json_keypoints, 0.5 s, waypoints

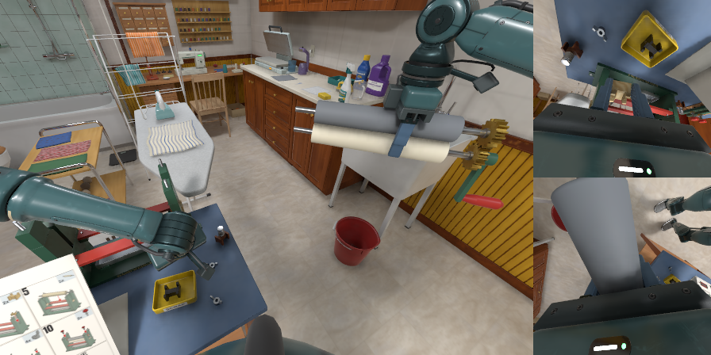R 501 -272 407, 0 0 -100, -94 34 0, 48. L 419 219 138, 36 31 -88, -64 76 0, 33. Base. Camera 117 -2 623, 78 -1 -62, -1 -100 0
{"right": {"points": [501.3, -271.6, 526.9, 532.9, -283.3, 406.8, 469.3, -260.3, 406.9]}, "left": {"points": [375.3, 182.6, 243.6, 401.5, 239.5, 137.9, 435.6, 199.0, 137.8]}, "base": [0.0, 0.0, 0.000]}

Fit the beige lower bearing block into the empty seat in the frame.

{"right": {"points": [499.6, -270.4, 533.6, 526.6, -280.7, 413.6, 472.5, -261.1, 413.6]}, "left": {"points": [410.1, 265.3, 313.9, 426.2, 321.5, 208.7, 444.1, 312.7, 208.6]}, "base": [0.0, 0.1, 0.000]}
